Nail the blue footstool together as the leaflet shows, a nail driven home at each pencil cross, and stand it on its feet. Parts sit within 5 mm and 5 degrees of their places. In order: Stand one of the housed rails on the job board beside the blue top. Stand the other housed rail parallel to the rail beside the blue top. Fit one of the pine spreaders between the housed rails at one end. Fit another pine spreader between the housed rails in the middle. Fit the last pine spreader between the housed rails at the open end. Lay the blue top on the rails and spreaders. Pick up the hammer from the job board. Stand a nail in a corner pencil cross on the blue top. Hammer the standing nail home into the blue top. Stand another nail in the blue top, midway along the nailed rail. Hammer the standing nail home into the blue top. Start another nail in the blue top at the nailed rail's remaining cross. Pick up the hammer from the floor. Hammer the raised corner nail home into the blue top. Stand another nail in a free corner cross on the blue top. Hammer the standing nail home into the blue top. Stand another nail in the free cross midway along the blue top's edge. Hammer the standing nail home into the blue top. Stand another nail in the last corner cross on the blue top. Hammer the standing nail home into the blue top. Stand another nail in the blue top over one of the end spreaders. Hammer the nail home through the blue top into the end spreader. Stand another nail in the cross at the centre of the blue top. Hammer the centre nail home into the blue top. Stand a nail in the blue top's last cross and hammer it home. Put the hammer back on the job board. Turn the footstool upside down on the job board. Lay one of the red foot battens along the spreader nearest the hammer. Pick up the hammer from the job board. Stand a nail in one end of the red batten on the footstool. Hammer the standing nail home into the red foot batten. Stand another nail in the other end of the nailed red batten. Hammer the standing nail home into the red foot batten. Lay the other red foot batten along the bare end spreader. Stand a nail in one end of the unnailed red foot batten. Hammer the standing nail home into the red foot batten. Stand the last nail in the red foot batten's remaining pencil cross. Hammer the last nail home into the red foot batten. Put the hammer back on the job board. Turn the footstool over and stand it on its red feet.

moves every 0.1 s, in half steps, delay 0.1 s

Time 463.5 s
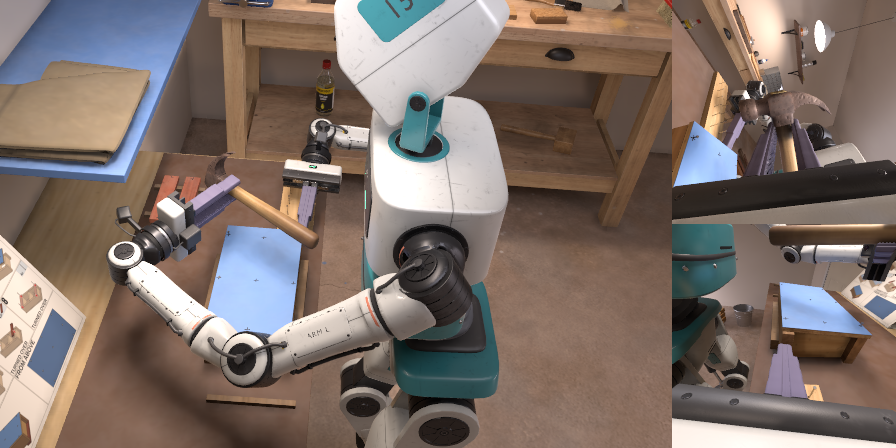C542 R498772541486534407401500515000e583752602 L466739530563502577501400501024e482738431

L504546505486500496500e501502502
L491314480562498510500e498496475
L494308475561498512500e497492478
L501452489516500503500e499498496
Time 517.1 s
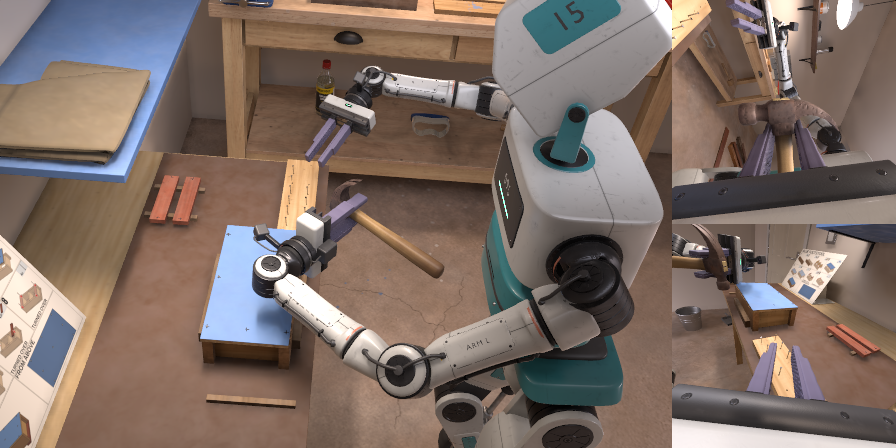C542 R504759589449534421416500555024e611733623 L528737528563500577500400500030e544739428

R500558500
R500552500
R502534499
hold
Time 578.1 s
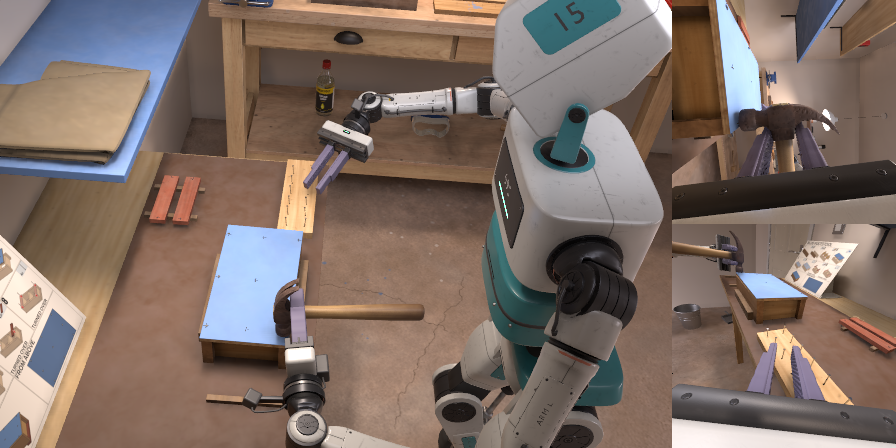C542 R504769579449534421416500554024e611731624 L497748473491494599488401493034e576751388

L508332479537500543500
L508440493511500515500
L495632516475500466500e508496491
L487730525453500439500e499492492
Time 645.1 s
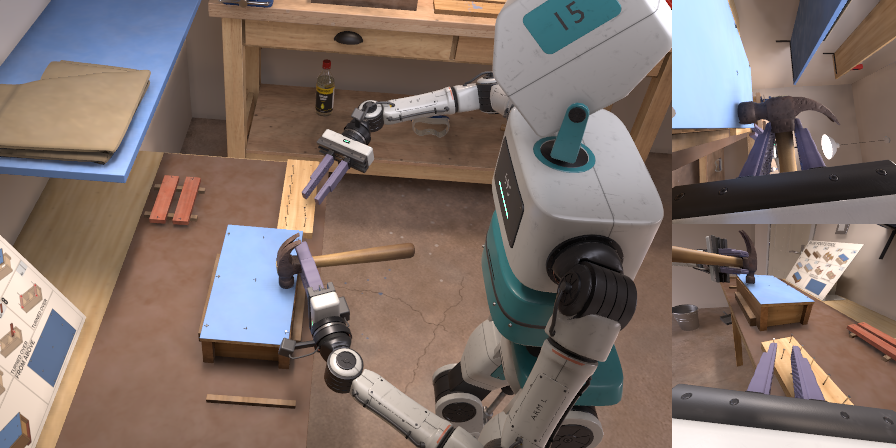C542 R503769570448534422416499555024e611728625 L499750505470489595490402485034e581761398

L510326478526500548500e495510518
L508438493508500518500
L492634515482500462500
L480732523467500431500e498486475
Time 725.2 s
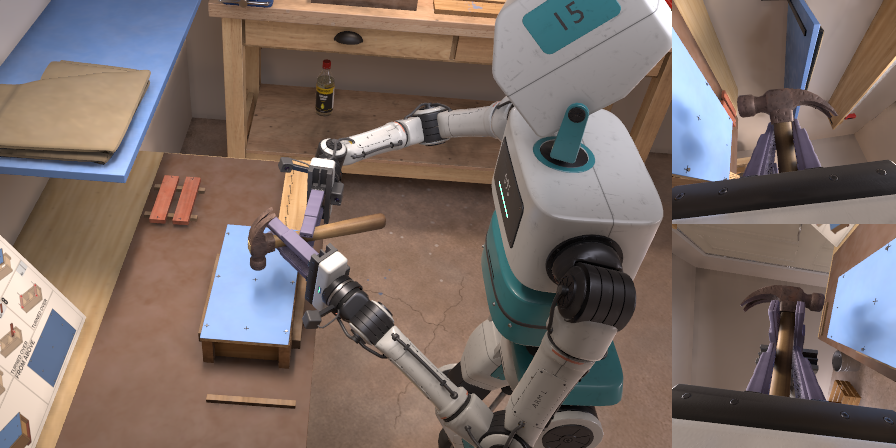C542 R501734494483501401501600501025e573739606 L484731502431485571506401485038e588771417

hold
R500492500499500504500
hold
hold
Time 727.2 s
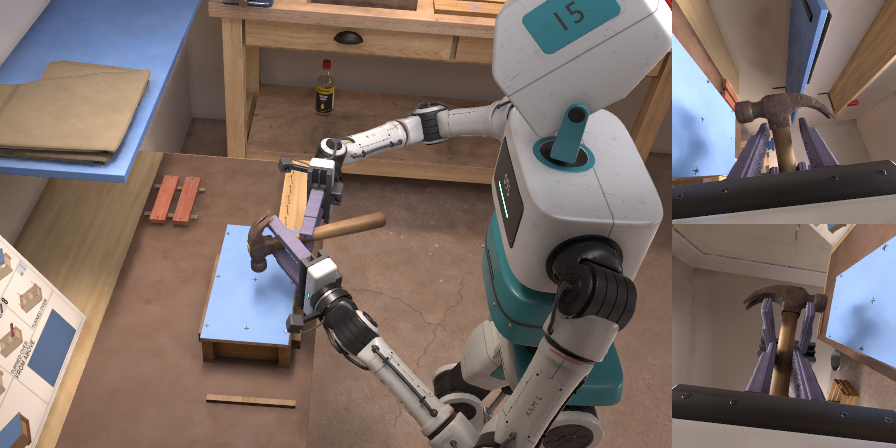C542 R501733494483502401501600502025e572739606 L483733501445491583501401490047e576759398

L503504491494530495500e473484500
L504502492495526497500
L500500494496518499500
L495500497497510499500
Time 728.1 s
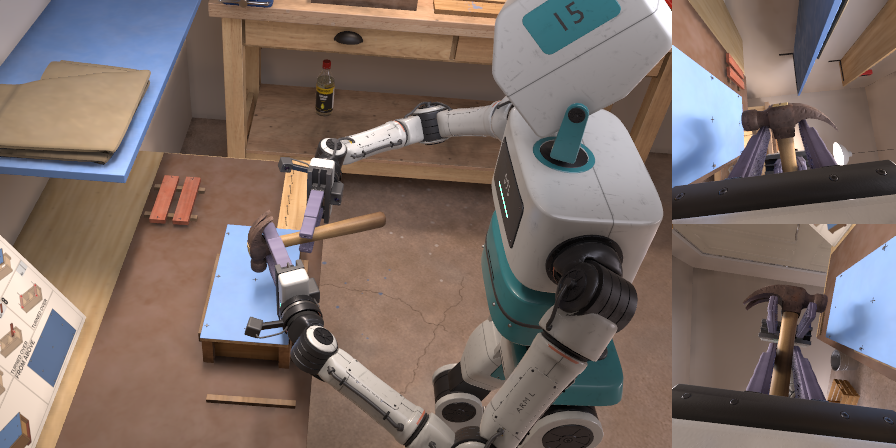C542 R501733494483502401501600502025e572739606 L483734499466497594496400495047e569755399

hold
L499500498500498500469
hold
hold
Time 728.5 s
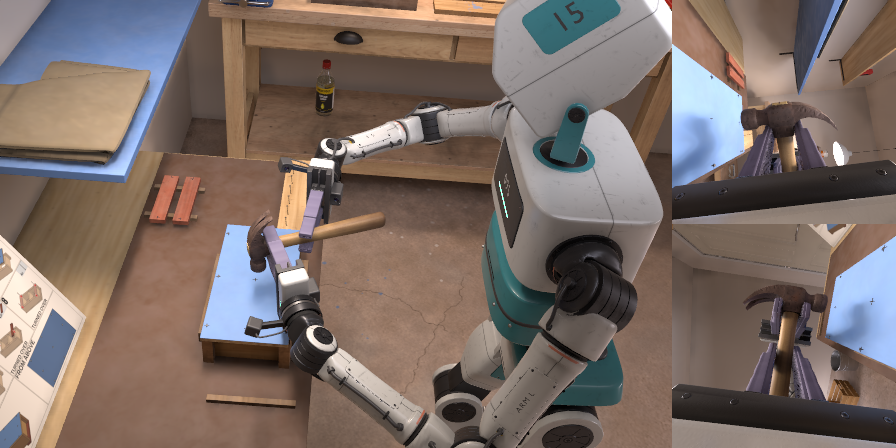C542 R501733494483502401501600502025e572739606 L483734499466497594495400495031e569755399

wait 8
R503496501499500503521
hold
hold
hold
L499496498501500502500
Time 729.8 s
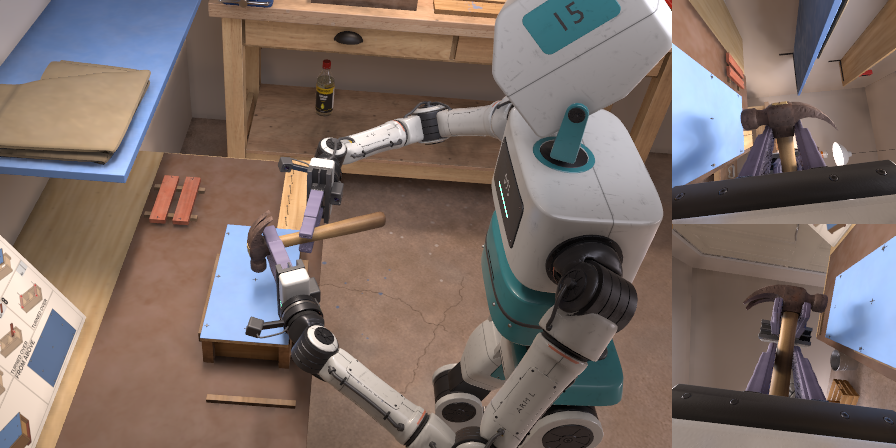C542 R501733494483502401500600502045e572739606 L483735499466498594495400496031e570755399

hold
hold
hold
R503500510
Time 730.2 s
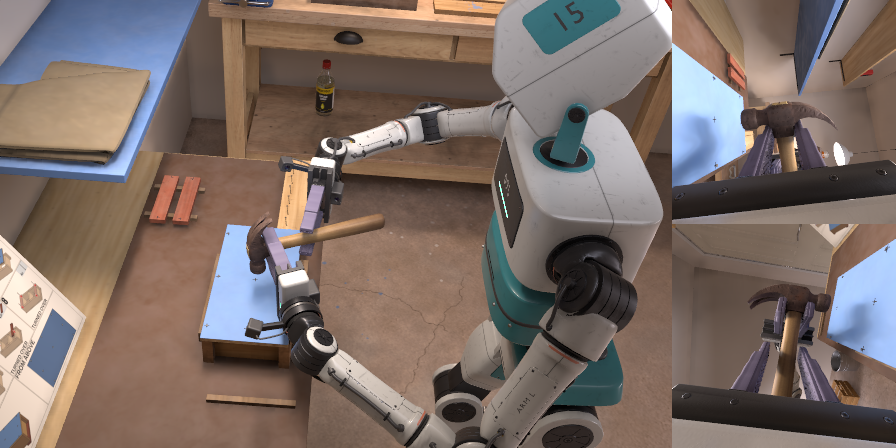C542 R501733495483502401500600502046e572739606 L483735498466497594496400496031e570755399

R506500532
R509498556
R512498570
R512498578
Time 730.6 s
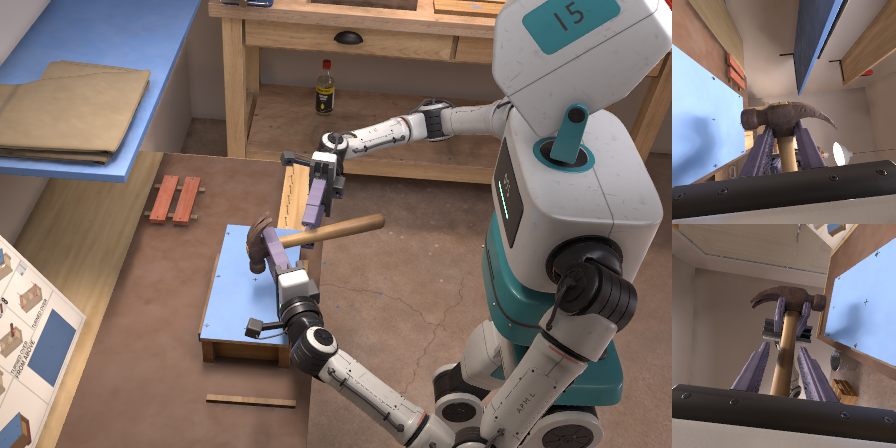C542 R502733503483502402500600502046e578737611 L483735498466497594496400495031e569755399

R513498588
R511500593501498502500
R509506587502498508500
R506514572507500515500
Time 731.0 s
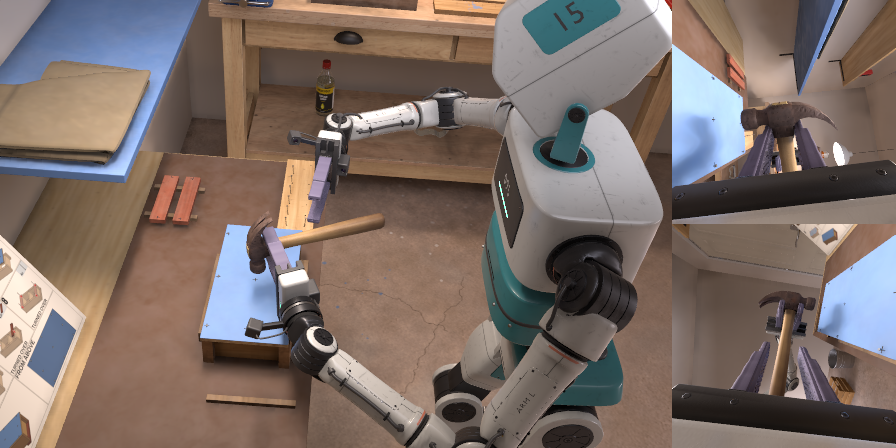C542 R505733522483502401499600502046e587733618 L483735498466497594496400495031e570755399

R505522549514500523500e517482515
R502530533518500530500 L505496509
R500532525519500532500 L515496527498502501500
R500532525519500532500 L526494550499504503500
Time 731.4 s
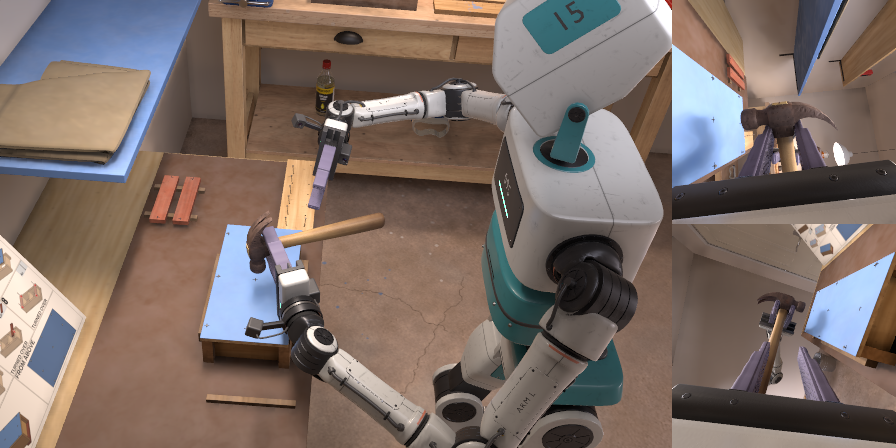C542 R505738532482509402480597513046e590731620 L484735500466497594496400496031e569755400

R498532528521500533500 L537492570499506503500
R498532528521500533500 L547494582497508503500
R498530528519500532500 L549490587497510505500
R498530528519500532500 L549492587497510505500
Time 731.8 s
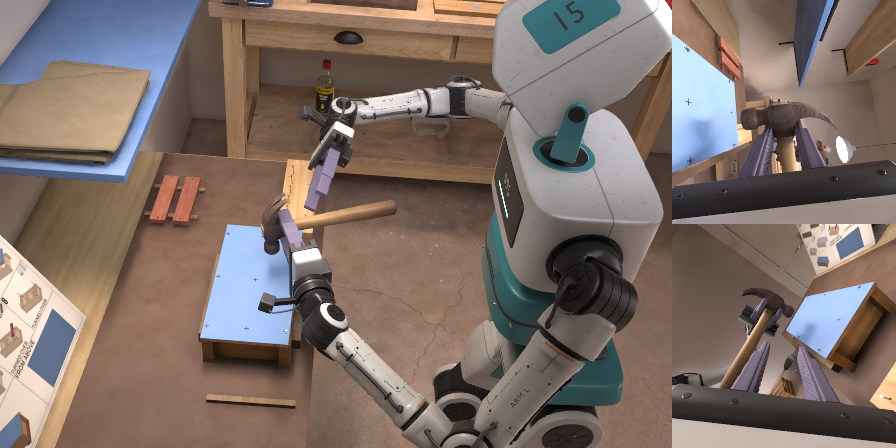C542 R505745538478519404457586527046e593730622 L492734516471499596498400498031e566756405

R498532528519500532500 L548494584499508503500
R498530526519500532490 L539502570499506503500
R500532525519502532500 L524518543
R498530528519502534480 L510526518498502501500
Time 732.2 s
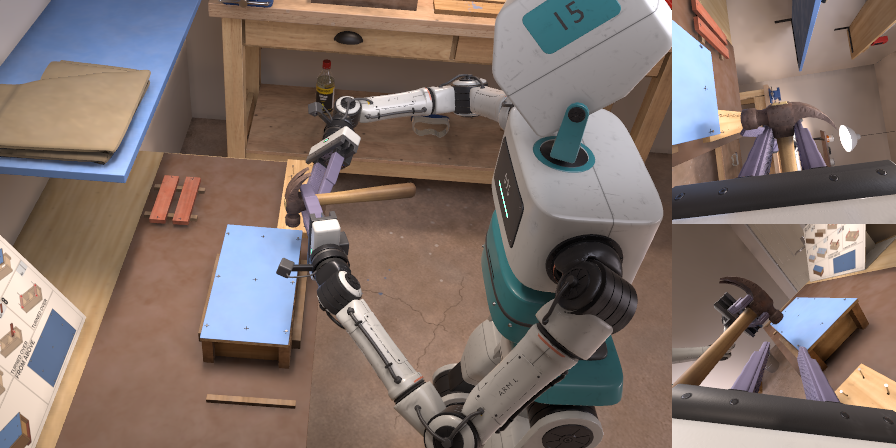C542 R504752545472526407438569538046e597729623 L501734532476500597500400500031e564757412

R498530528521500533500 L503514503500502500500
R498530528520500531496 L502502499
R498530528519500532500
R496528528519500532500
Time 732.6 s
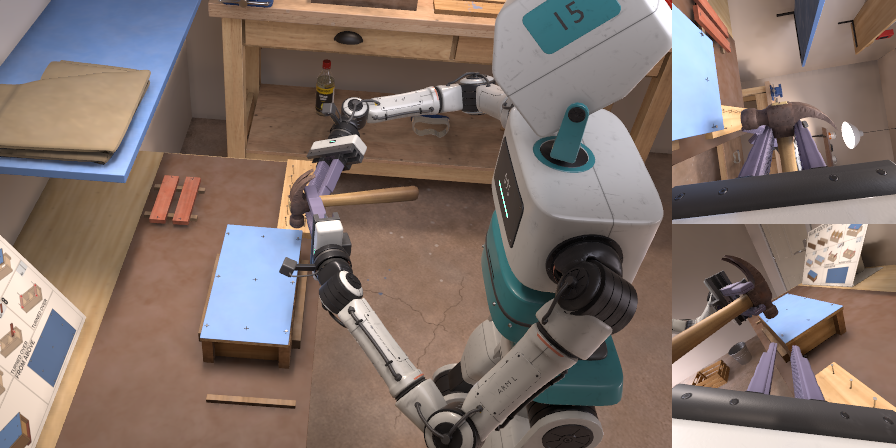C542 R504759551465532412424545547024e602728624 L502737533477500597500400500031e564758413

R498528526519502532500
R498530526519502532500
R498528528519500532500
R496526527518500530500
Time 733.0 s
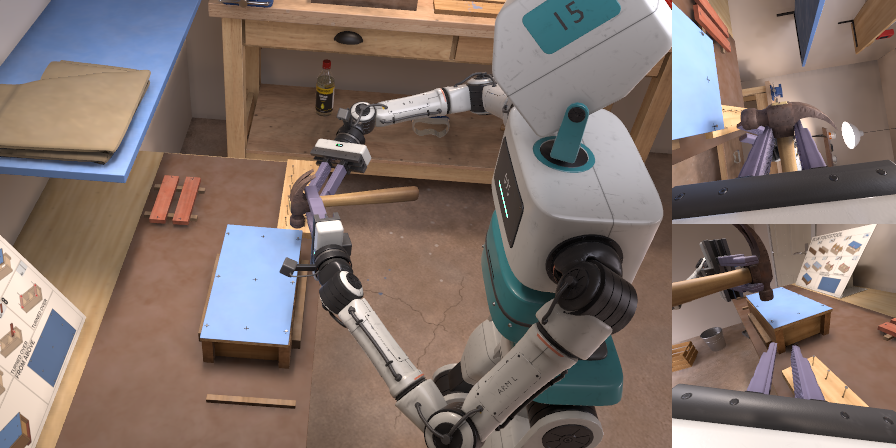C542 R503765557456534417416518552024e607729624 L502737533477500597500400500031e564758413

R497522522514500525500
R499514515509500516500
R500506506504502507500
hold
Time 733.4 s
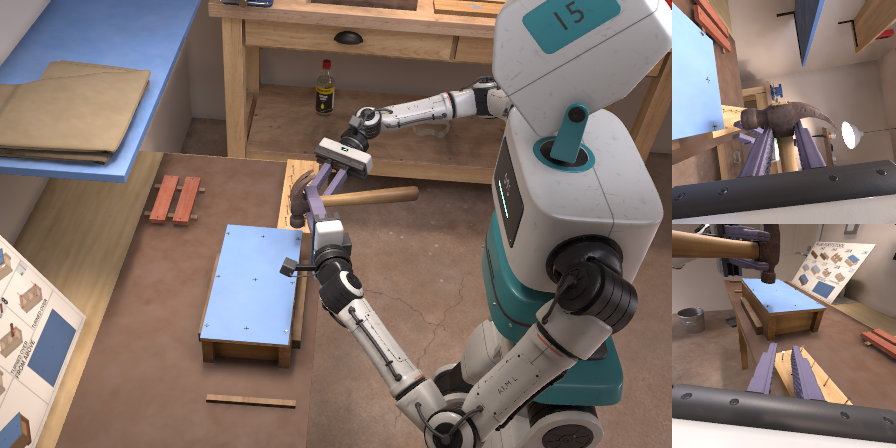C542 R502769561450534420415500553024e609730624 L502737533477500597500400500031e564758413

hold
hold
hold
L501456496522502516500
L499422490541502531500
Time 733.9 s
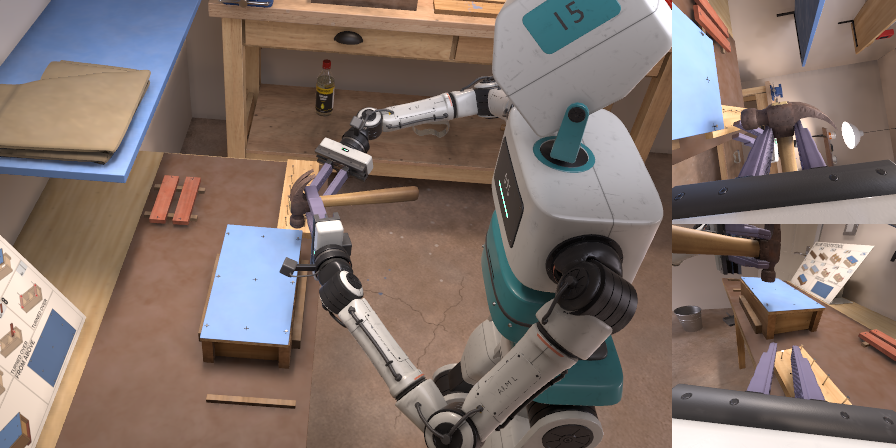C542 R503769561450534420415500553024e609730624 L502737533477498597502400499031e566760415

L499442492531500524500
L497504499507498502500
L490644516476500457500
L487734525462500432500e492490473
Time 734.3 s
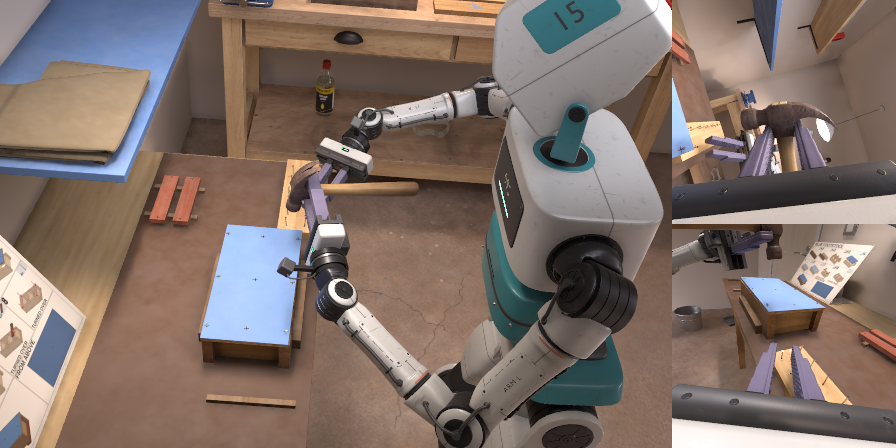C542 R503769561450534420415500553024e609730624 L501732532478482596510402484031e570764419

L497548503494500487500
L513360481518500545500
L508332479528500548500
L508440493509500516500
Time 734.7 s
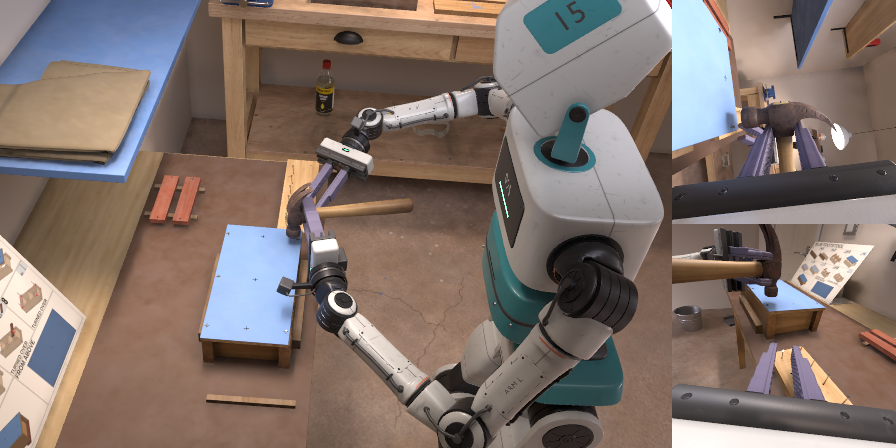C542 R502770561450534420415500553024e609730624 L501731532479481596511402483031e570764421

L494632514480500462500
L484728524464500434500e495492477
L497546503494500487500
L515360481521500546500
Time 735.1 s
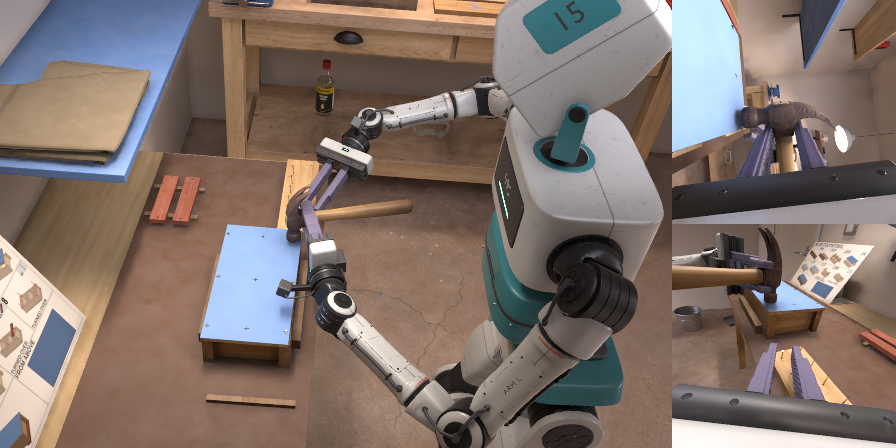C542 R503768561450534420415499553024e609730624 L500749535476495597491401493031e570763419

L509330481528500548500
L506438494507500517500
L492632513480500462500
L484730524464500434500e497492478
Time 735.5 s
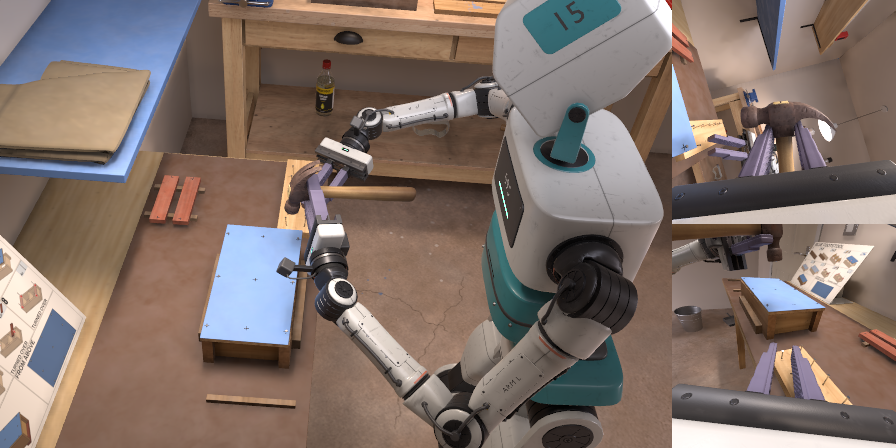C542 R503769561450534420415500553024e609730624 L501732533479483596509402485031e570764419

L497546503494500487500
L515358481521498546500
L510330480528498550500
L506438494509500516500
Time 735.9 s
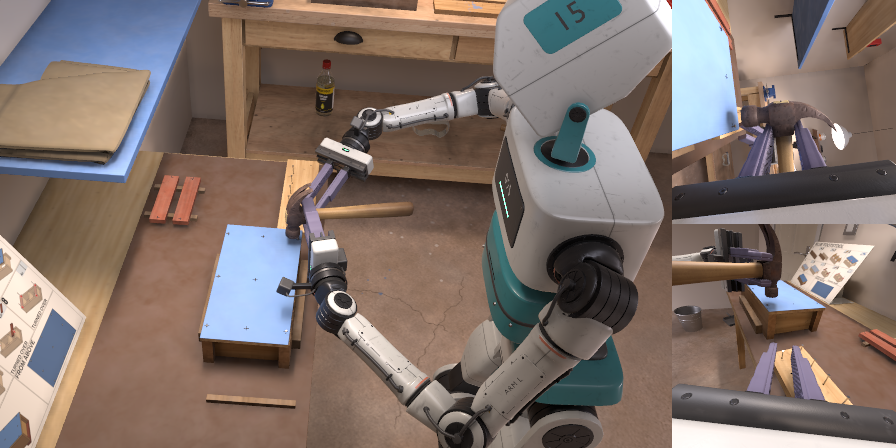C542 R502770561450534420415500553024e609730624 L501731532478481596511402483031e570764421

L492630513480500462500e500496481
L484728524464500434500e493492477
L496546501494500487500e503500495
L515358481521500546500e504504511
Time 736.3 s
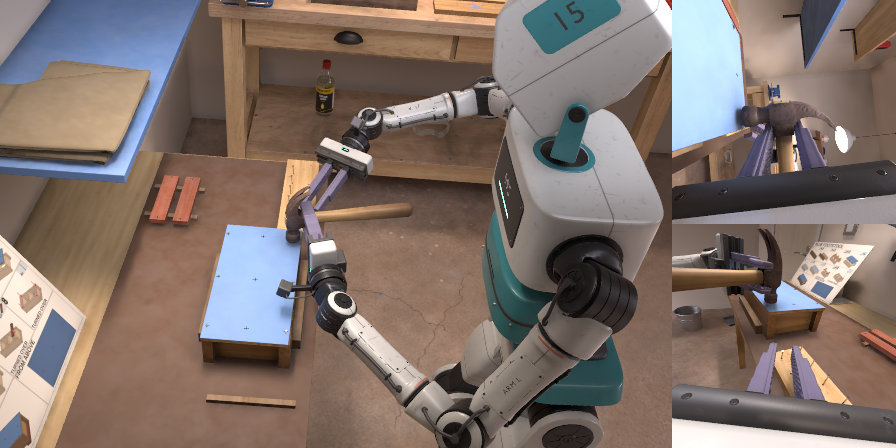C542 R503769561450534420415499553024e609730624 L500749535476495597491401493031e570763419

L508330479528500550500
L506438494509500516500
L492630515480500462500
L485726526462500434500
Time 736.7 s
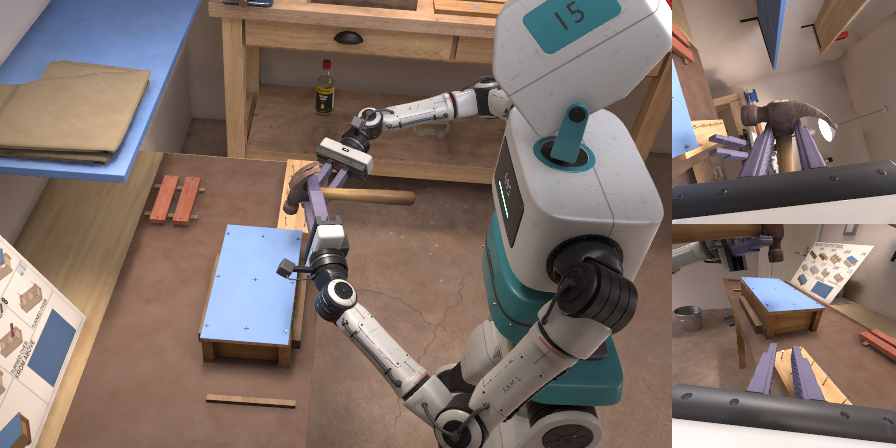C542 R503769561450534420415500553024e609730624 L501733533479483596509402485030e570763419

L496546501494498487500e502500493
L514358479521498548500e504504507
L508330479528500550500
L506436494509502516500
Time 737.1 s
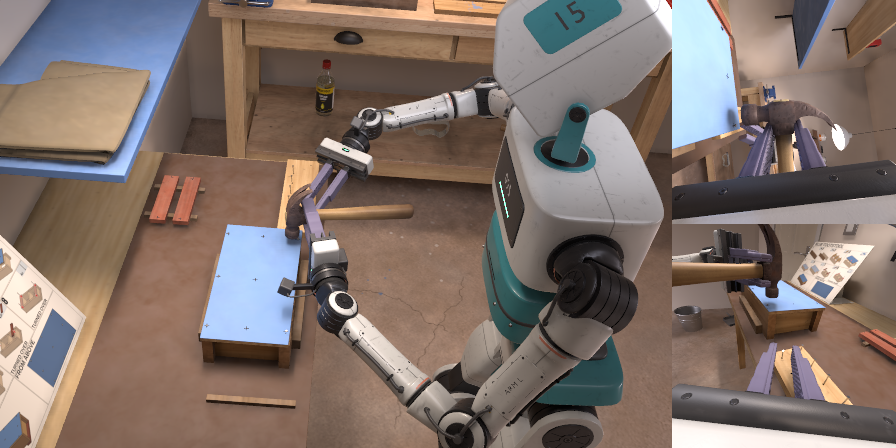C542 R502770561450534420415500553024e609730624 L501731532478481596511402483030e570763420

L492630515480500462500
L484728524464500434500
L496546501494498487500e502500493
L513364481516498543500e494498495
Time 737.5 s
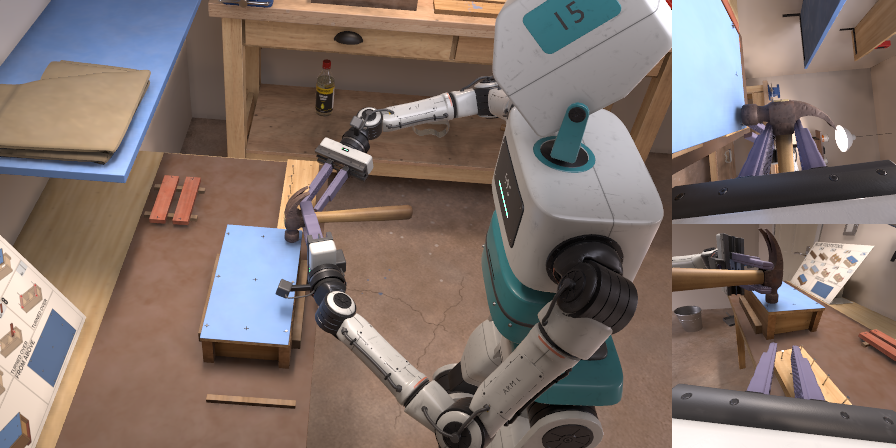C542 R503769561450534420415499553024e609730624 L500750535477495597490401493031e571763419

L510360486508500533500e471478476
L511480503477500493500e445446446
L504538505477498482500e465460456
L501514502
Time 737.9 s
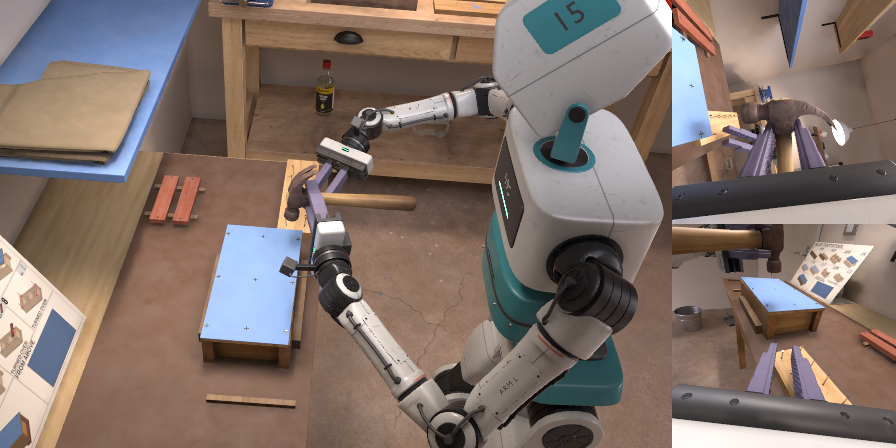C542 R503769561450534420415500553024e609730624 L502737533477499597501400499030e563756411

hold
L499494498500500500500
L499496498
hold
